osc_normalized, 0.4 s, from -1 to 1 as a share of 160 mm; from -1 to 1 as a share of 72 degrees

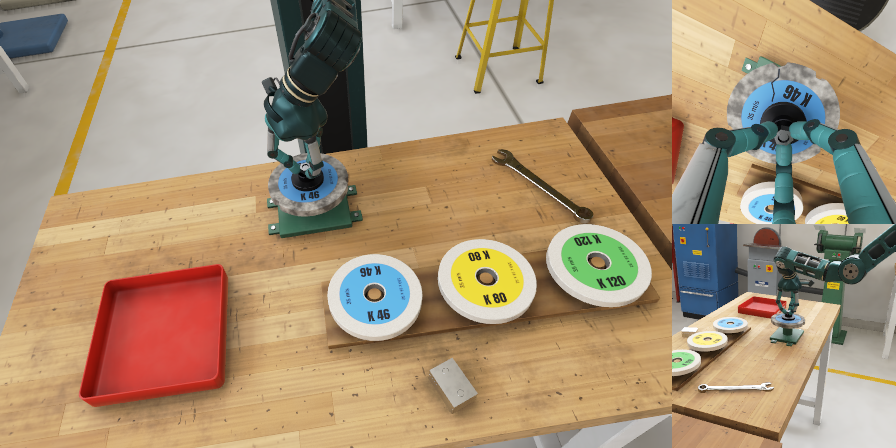R 525 -232 123, -1 0 -100, 31 95 0, 15, tips 0 -17 151, 14 8 152, -13 7 152. Base. Camera 1131 -342 697, -62 15 -77, 34 94 -9

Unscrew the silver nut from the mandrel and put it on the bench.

[-0.004, -0.003, 0.000, 0.002, 0.002, 0.663, 0.99, 0.000, -0.029, 0.012, 0.043, 0.025, 0.024, -0.044, 0.025, 0.025, 0.000, 0.000, 0.000]
